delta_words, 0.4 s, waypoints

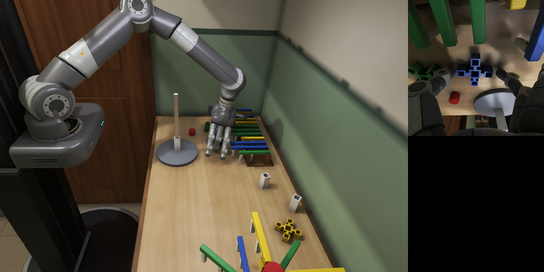R 77 637 874, -17 99 2, -7 1 -100, 85, tips 0 -55 176, 30 125 157, 0 53 178, -30 124 157. Base. Camera 675, 2 58 81, 100 -4 0

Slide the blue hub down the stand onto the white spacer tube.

R right 0 tipnear 1 close 12t500508500i500499500m500492500r500500500 B500500500
